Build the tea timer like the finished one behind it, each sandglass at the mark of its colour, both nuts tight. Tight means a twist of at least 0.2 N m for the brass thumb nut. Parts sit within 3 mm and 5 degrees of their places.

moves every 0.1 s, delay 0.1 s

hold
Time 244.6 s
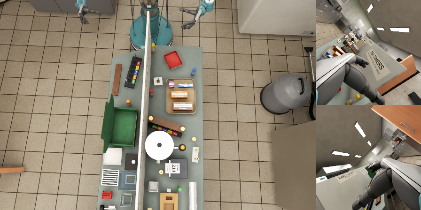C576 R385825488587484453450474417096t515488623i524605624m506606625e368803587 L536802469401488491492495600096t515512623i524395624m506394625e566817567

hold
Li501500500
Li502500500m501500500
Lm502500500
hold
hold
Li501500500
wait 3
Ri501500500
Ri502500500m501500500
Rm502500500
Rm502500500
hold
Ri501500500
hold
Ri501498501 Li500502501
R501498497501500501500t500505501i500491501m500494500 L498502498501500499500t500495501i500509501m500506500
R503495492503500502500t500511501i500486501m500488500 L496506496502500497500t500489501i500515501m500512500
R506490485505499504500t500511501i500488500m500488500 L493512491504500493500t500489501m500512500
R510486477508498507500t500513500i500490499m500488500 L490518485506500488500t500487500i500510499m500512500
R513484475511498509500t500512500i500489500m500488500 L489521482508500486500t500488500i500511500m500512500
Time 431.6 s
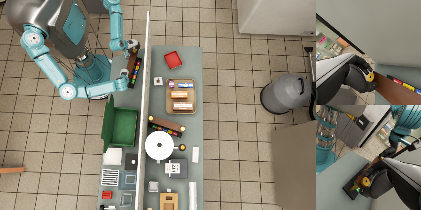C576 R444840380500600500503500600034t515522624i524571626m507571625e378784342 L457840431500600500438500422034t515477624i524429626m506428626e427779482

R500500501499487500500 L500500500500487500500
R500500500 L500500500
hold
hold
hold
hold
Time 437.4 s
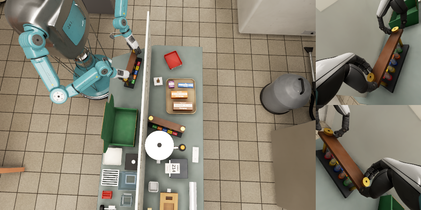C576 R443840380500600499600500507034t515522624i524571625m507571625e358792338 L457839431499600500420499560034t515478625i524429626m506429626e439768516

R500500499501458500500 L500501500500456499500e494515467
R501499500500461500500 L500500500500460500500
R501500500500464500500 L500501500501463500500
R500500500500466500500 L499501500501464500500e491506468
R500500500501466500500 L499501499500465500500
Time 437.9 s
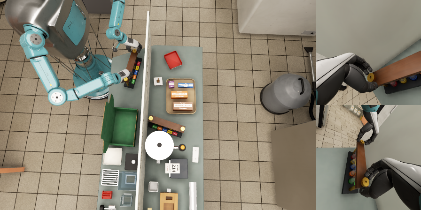C576 R444840380500600499570501571034t515522624i524571625m507571625e363784334 L457839431500600500401500488034t515478625i523429626m506429626e435776500

R500500500500465500500 L500500499500464500500
R501500501500463500500 L500501500500462500500e486506467
R501501501500459500500 L500501500501458500500
R500501500500461500500 L500500500501460500500
R500501500500469500500 L499501500500469500500e487497473
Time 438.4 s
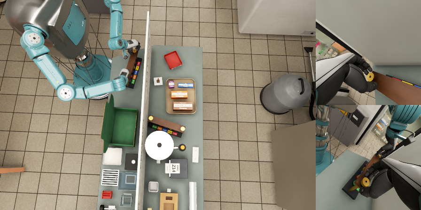C576 R444840380500600500512500599034t515522624i524571625m507571625e376783341 L457840431500600500431500428034t515478625i523429626m506429626e429779483

R500500500499480500500 L500500500500480500500
R500500500499490500500 L501500500500490500500
hold
hold
hold
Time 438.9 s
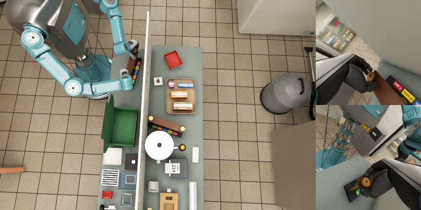C576 R444840380500600500480500598034t515522624i524571625m507571625e384782346 L457840431499600500459500409034t515478625i523429626m506429626e424778475

hold
hold
hold
L501500500
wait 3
Rt500505500i500495500m500496501 Lt500494500i500506500m500506500
R500500500500501500500 L500500500500501500500
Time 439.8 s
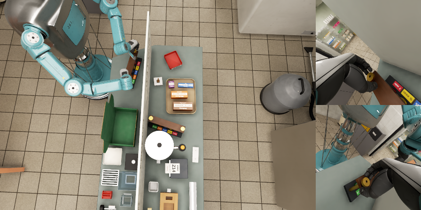C576 R444840380500600500480500598034t515522624i524571625m507571625e384782346 L457840431500600500458500409034t515478625i523429626m506429626e424778475

Rt500505500i500495500m500496500 Lt500494500i500506500
Rt500504500i500495500m500494500 Lt500495500i500506500m500506500
R501500500500501500500t500504500i500495500m500494500 L500500499500501500500t500495500i500506500m500501500
R501500500500502500500t500504500i500499500m500498500 L500500499500502500500t499495500i500501500
R500500500500503500500t500500499i500498499m500499499 L499500499500503500500t500495498i500503499m500504498e504497503
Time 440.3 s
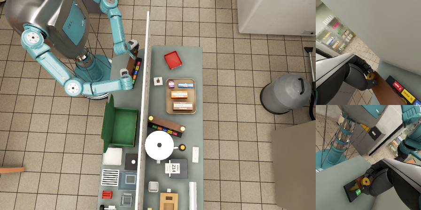C576 R444840380500600500482500598021t515529624i524564626m507565626e384782346 L457840431500600500457500410020t516471625i524436626m506434626e424778475

R500500499500505500500t500506498i499496498m500497498 L499500500500505500500t500490497i499506498m500507497
R500500499500509500500t501511497i499492498m499493497 L500500500500510500500i499508498m500508497
R500500500500514500500t502515496i498491498m499491497 L500499500500515500500t500490497m500508497
R500500500500522500500 L500499499500523500500i499507498
R500500500500529500500 L500500499500530500500
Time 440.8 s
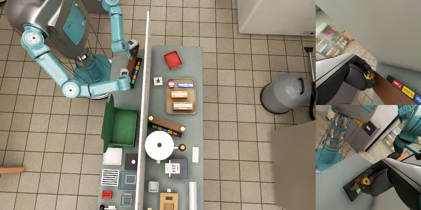C576 R444840380500600500499500600018t515530624i524564625m506563625e380783344 L457840431500600500441500419018t516469624i524437626m506435625e427777479

R500500499500534499500m500494498e472499482 L500499500500536500500
R500500499500536499500 L500499500500538500500t501489497i499507498
R500500499501536500500t501514496 L500499500500537500500e514489530
R500500500501534500500 L500499500500535500500i499506498m500507498
R500500500500534500500 L500499500500534500500t500489497
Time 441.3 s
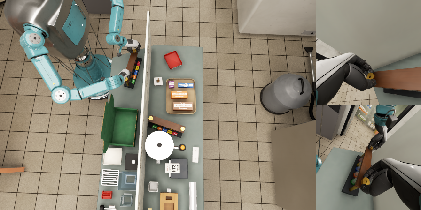C576 R444840380500600500556500583018t515530624i524564626m506563625e367783336 L457840431500600500404500471018t516470624i524437626m506436625e434774493

R500500500500535500500 L500499500499535500500e510487529
R500500500500537500500 L500499500499538501500
R500500500500540500500 L500499500500542501500
R500500500500543500500 L500499500500545500500e506483531
R500500500500546500500 L500499500500547500500
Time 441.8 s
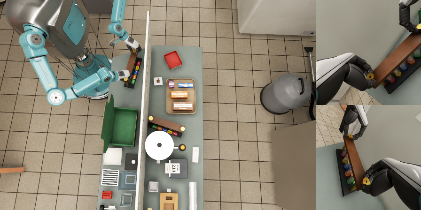C576 R444840380499600500595501531018t515530624i524564626m506563625e360785334 L457840431500600500408500538018t516470624i524438625m506436626e439768508

R500500499500545499500 L501500500500546500500t501486496i499506498e505478519
R500500499500542499500 L500500500500543501500t501485496i499507498m500508497
R500500499500537500500 L500500500500538501500t501483495i499508498
R500500500500533500500 L499500500500534501500e503464486
R500500500499527500500 L500500500499527500500e502467479
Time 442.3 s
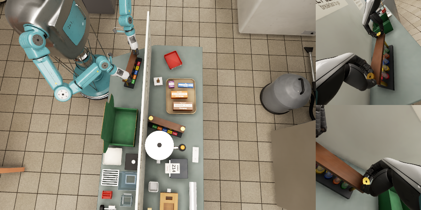C576 R444840380500600501591500459018t515530624i524564626m506563625e362798344 L457840432499600501460499591018t516470624i524438625m507436626e441756516

R500500499499520500500 L501499499499520500500e501484485
R500500499500516501500 L501499499500516500500t500486496i498507498
R500500500500515501500 L501499499500516500500t500484495
R500500500500517500500 L501499499500518500500
R500500500500519500500 L501499499500520500500
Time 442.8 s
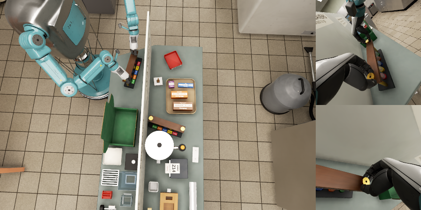C576 R444840380500600500572500430018t515530624i524564626m506563625e367803353 L457840432500600500493500600018t517470625i524438626m507437626e442752513

R500500500500514500500 L500499499499516500500i499508497
hold
hold
hold
Rt500509497i499494498m500496498 Lt499489497i499505499m500505498
R500500499500498500500t500502500i500499500m500499500 L500499499500498500500t500497500i500501500m500501500
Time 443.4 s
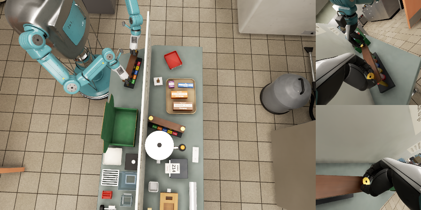C576 R444840380500600500560500420018t515530624i524564626m506563625e370805358 L458840431500600500511500599018t517470625i524438625m507437626e441760515

R500499499500493500500t500499500i500501500m500501500 L500499499500493500500t500501500i500499500m500499500
R500499500500489500500t500499500i500502500m500502500 L499499499500489500500t500501500i500499500m500498500
R500500500500488500500t500499500i500502500m500502500 L499500499500487500500t500501500i500498500m500498500
R500500500500488500500t500498500i500503500m500503500 L499500499500487501500t500502500i500497500m500497500e502477491
R499500500500488500500t500494500i500506500m500507500 L499500500500487501500t500506500i500493500m500494500
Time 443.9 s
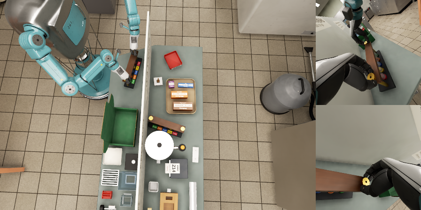C576 R444840380500600500571500430023t515528624i524566626m506566625e368804355 L458840431501600500495500600023t517473625i525436626m507435626e441756515

R499500500500488500500t500494500m500506500 L500500500501488500500t499506499i499493500
R500500499500488500500t500496500 L499500501501488500500t499504499e500478483
R500499499500486500500m501501500 L498500501500485501500t499501500
R500499500500483500500e493490484 L499500500500482501500t499499500
R500500501500481500500 L501499500500479500500
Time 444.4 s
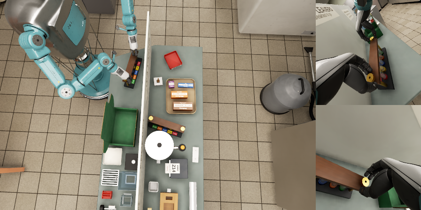C576 R444840380500600500586500448034t515522624i524571626m506572625e365801349 L457840431499600500471499596035t516479625i524429626m507429626e442746509

R500500500500477500500 L501499500500475499500
R500500499501470500500 L501499499500467499500e497529509
R500499499501462500500 L501499499499460500500
R500499499500457500500 L501499499499455500500e496523486
R500499499500456500500 L500500500500453500500
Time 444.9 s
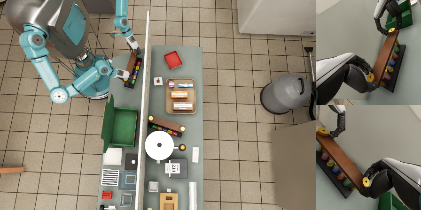C576 R444840380500600500600500500034t515522624i524571626m507572625e360793339 L457839431499600500425500566034t515478625i524429626m507429626e441760515

R500500499501457500500 L500500500500454499500e495516469
R500501499501459500500 L500501500501456499500
R501500499500462500500 L500501500501459500500
R501500500500464500500 L500501500500462500500e491512469
R501500500500466500500 L500501500500465500500
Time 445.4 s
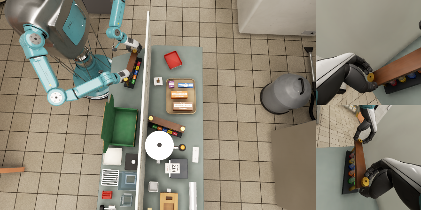C576 R444840380500600499575500566034t515522624i524571626m507572625e362782333 L457839431500600500400500493034t515478625i524429626m507429626e438770501

R500500500500466500500 L500500499501465500500
R500500500500465500500 L499501499501464500500
R501500500500463500500 L500501500500462500500
R501501501500460500500 L500501500500459500500e484506467
R500500501500462500500 L500501500500462500500
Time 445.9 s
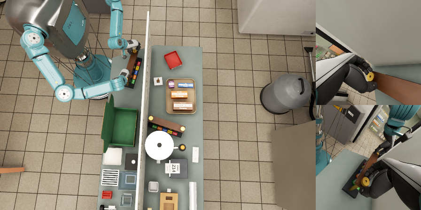C576 R444840380500600500513500599034t515522624i524571626m507572625e376782340 L457840431500600500432499427034t515478625i524429626m507429626e429776483

R500500500500470500500 L500500500500469500500
R500500500500481500500 L500500500500480500500
L500500500
R500500500499498500500
hold
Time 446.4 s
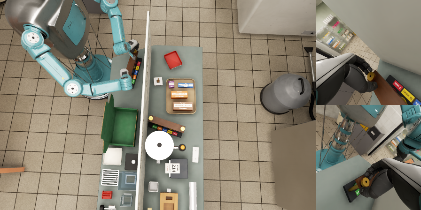C576 R444840380500600501483499599034t515522624i524571626m507572625e383782345 L457840431500600500458499409034t515478625i524429626m507429626e425776475

hold
Rt500503500i500496500m500497500 L501500500t500497500i500504500m500504500
Rt500505500i500494500m500495500 Lt500495500i500506500m500506500
R500500499500501500500i500494500m500495500 L501500500t500495500i500506500m500506500
Rt500504500i500494500m500495500 L501500500500501500500t500495500i500506500m500506500
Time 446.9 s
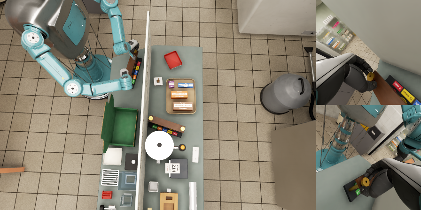C576 R444840380500600500483500599028t515525624i524567626m507568625e383781345 L457840431500600500457500410027t515475625i524433626m507433626e425776475

R500500500500501500500t500504500i500494500m500495500 L501500499500502500500t500495500i500501500m500501499
R500500500500502500500i499498500m500494500 L500500499500502500500t500495500
R500501499500503500500t500501500m500500499 L500500499500503500500t500498499i500503499m499504498
R500501499500505500500t500505499i499495499m500497499 L500500499500505500500t500494498i499508498m499508498
R500501499500509500500t501511497i499492497m499494497 L500500500500510500500t501488496i499511497m499511497
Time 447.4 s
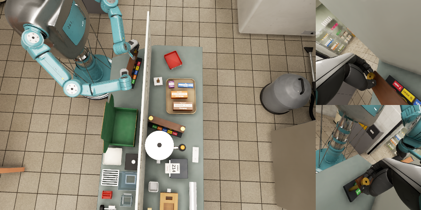C576 R444840380500600500487500599022t515528624i524564626m507565626e383782345 L458840431500600500454500411021t516470624i524434626m506434626e426776476

R500500499500514500500t501515496i499490497m499491497 L500500499500515500500t501486496
R500500499500522500500 L500500499500523500500
R501500499500529500500t502514496i498491498m500491497 L500499499500530500500t500486496e514494524
R500500499500534500500 L500500499500535500500
R500500499500536500500 L500500499500538500500
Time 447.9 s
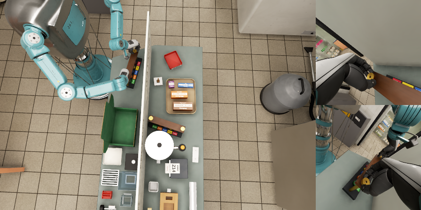C576 R444840380500600500523500597018t515530624i524562626m507564625e375783340 L458840431500600500424500435018t516470624i524437625m506436626e430776483

R500501499500535500500e475496485 L500500499500537500500t500488496i499506498e514489529
R500500499500534499500 L500500500500535500500t501486496i498507498
R500500498500534499500 L500500500500535500500t501488496i499506498m501508497
R500501498501535500500 L500500500500536500500t501487496
R500501499500538500500 L500500500500539501500t500490498i499504499m501506498e509485530
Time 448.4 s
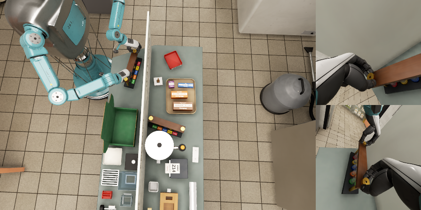C576 R444840380500600500575500566018t515530624i524562626m507564625e364782333 L458840431500600500400500495018t515470624i524438625m506436626e437771498

R499501499500541500500 L500500499500542501500t500490497m500506498
R499501499500544500500 L501500499500545500500e506482531
R500501499500545500500 L500500500500546500500
R500501499500544500500 L500500500500545500500t500488497i499504499
R500501499500541500500 L500501500500543501500t500487496i499505498m500507497e504475508
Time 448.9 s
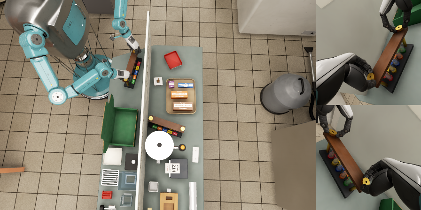C576 R444840380500600500600500498018t516530624i524562626m507564625e360789336 L458840431500600501426500567019t516471624i524438625m506437626e440763513

R500501499499536500500 L500500500500537501500t500485496i499506498
R499501499499531500500 L500500500500532501500i499507498m500508497e503472489
R499501499500526500500 L500500500500527501500e502480486
R499501499500521500500 L501500499499521500500t500488497i499506499m500507498
R499501500500517501500t500515496i499491497m499493497 L501500499499518499500t500490497i498505499m500506498e500510502
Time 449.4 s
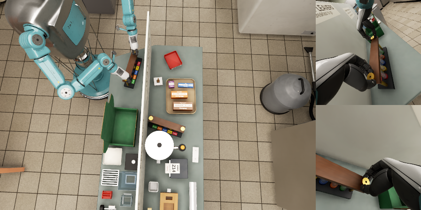C576 R444840380501600501583500444018t516529624i524562626m507563625e365799347 L458840431499600500476499597018t516470624i524438625m506437626e442750512

R500501500499517501500 L501500499500518499500t500487496i498506498m500507497
R500501500499518501500 L501500500500520500500t499484495
R499501500500518500500 L501500500500520500500i499507498
R499501499500512500500 L500500500500514501500
R499501499500505501500
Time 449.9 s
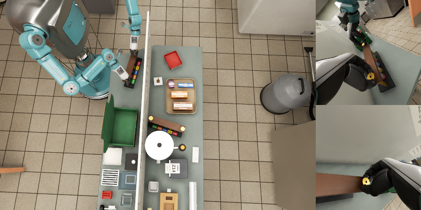C576 R444840380501600500561499421018t515530624i525561626m506564625e370803355 L458840431500600500508500600018t517471624i524438625m506437625e441760515

R499500500500501501500 L500500499500502500500
hold
hold
Rt500508498i499495499m500496499 L500500499500499500500t499492498i499504499m500504499
R499501499500497500500t500501500i500499500m500499500 L501500499500497500500t500499500i500501500m500501500
R499501499500492500500t500499500i500501500m500501500 L501500500500493500500t500501500i500499500m500499500
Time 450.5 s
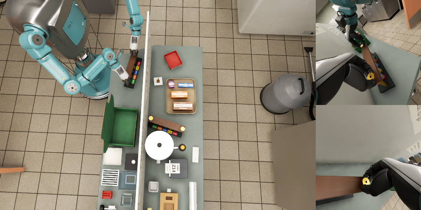C576 R444840380500600500559500419018t515530624i525562626m506564625e371804357 L458840431500600500511500599018t517471624i524438625m506437625e441762515

R500501500500487501500t500498500i500501500m500502500 L500500500501488500500t500501500i500498500m500498500
R500501500500484501500t499498500i500502500m500502500 L500500500501483500500t500502500i500498500m500497500
R500500500500481500500t499498500i500502500m500503500e491490482 L500500500500481500500t500502500i500498500m500497500e503474492
R499499500501480500500t499494499i499509499m500506499 L499500500500480500500t499506500i499492500m500493500e502483493
R500499500501478500500i499507499 L497500500500479501500i499493500e500502504
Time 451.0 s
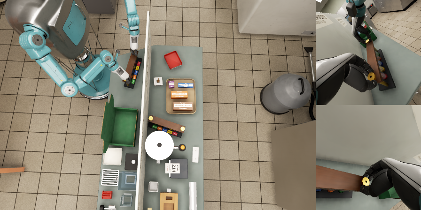C576 R444840380500600499575500434024t515526625i525565626m506566626e368801351 L458840431500600500488500599024t517474624i525435626m506434626e442753514

R500500500500477500500t500497500 L498500499500476501500t499503500i499495500
R500499500500475500500m500501500 L501499500500472500500
R500499500500469500500 L502499500500466499500
R500500499501463500500 L501499500499461499500
R500500499501459500500 L501499499499456499500t499500500
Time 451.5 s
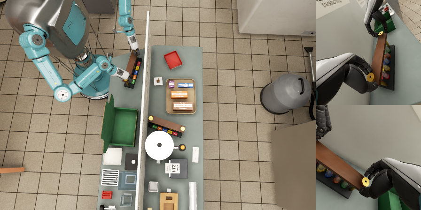C576 R444840380500600499596500473035t515522624i524571625m506571625e362795341 L458840431499600501445499584035t516478624i524428626m506428626e441761518

R500500500501457500500 L500499499500453500500e495521477
R500500499500456500500 L500500499500453500500
R500500499500457500500 L500500499500455499500
R501500499501461500500 L500501499500458500500e492513465
R501500499501464500500 L500501499501461500500
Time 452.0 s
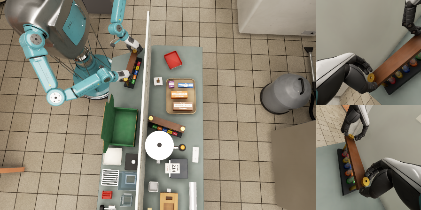C576 R443840380500600499588501547034t515522624i524572625m506571625e361783333 L458839431500600499402500518035t515478624i524428626m506428626e437772507

R501500500500465500500 L500501500501464500500e491507467
R500500501500466500500 L499501500501465500500
R500499501500466500500 L500500500500465500500e489505469
R500500500500464500500 L500501500500463500500
R501500500500460500500 L501500500500459500500
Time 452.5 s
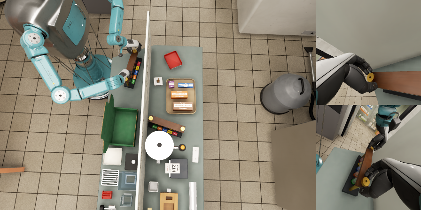C576 R444840380500600500544500590034t515522624i524572625m506571625e369781335 L458840431500600500412500453035t515478624i524428626m506428626e432777491

R501501500500460500500 L500501500501459500500
R501500501500468500500 L500501500501467500500
R500500500500478500500 L499501500500477500500
R499500500500489500500 L500500500500489499500
L500500500500497499500
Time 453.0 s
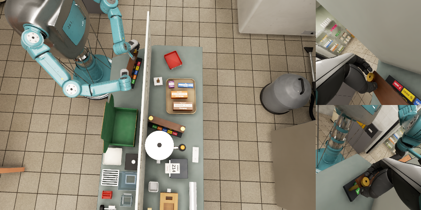C576 R444840380500600501486499599034t515522624i524572625m506571625e383781344 L458840431499600500455500411035t515478624i524428626m506428626e424778475

L500500500500500500500
R500501500499500500500
hold
Rt500502500i500499500 Lt500499500i500503500m500502500
Rt500506500i500495500m500496500 Lt500495500i500506500m500506500
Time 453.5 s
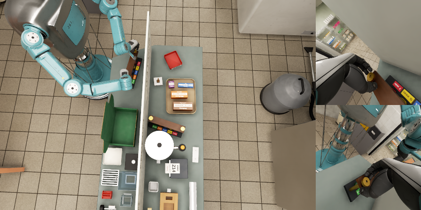C576 R444840380500600500483500599034t515522624i524572625m506571625e383781345 L458840431500600500458500409035t515478624i524428626m506428626e424778475

L501500500i500506500
R501500500500501500500t500505500i500495500m500496500 L501500500500501500500t500495500i500507500m500506500
Rt500505500i500495500m500496500 Lt500496500i500507500m500506500
R500500500500501500500t500504500i500495500m500496500 L500500499500501500500t500496500i500507500m500501500
R500500500500501500500t500504500i499500500m500496500 L500500499500502500500t500496500i500501499m500500499
